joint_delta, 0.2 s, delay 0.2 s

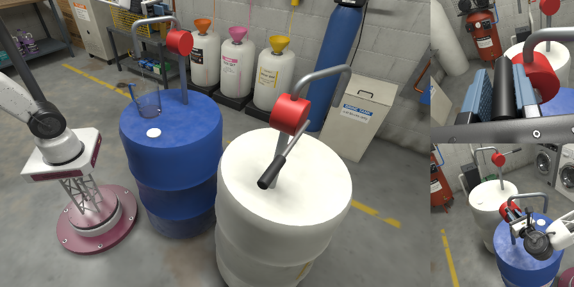R joints -33 -23 42 95 -94 79 115, 663 205 1342, 71 -71 -1, -71 -71 -3, 26. Camera 701 -1079 1645, 12 73 -68, 99 -16 0

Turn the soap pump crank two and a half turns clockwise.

R529385518622479475512474
